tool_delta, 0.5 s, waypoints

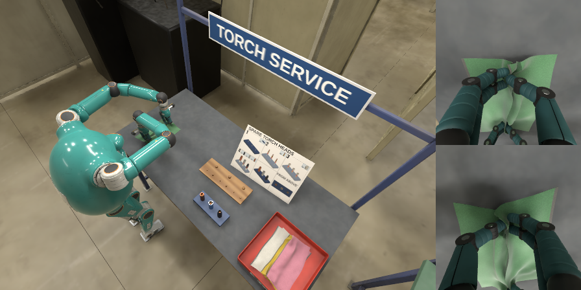R -490 1300 983, -5 100 4, -69 -6 72, 1, tips 0 -12 142, 12 6 144, -12 6 144. L -357 1279 1108, -1 100 0, 69 0 -72, 0, tips 0 4 141, 12 -7 145, -12 -7 145. Base. Camera 2166, 0 82 58, 100 0 0

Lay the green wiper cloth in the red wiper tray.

R499500502502500500499t500519491i500484494m500484494 L500500500t500485492i500515493m500514493
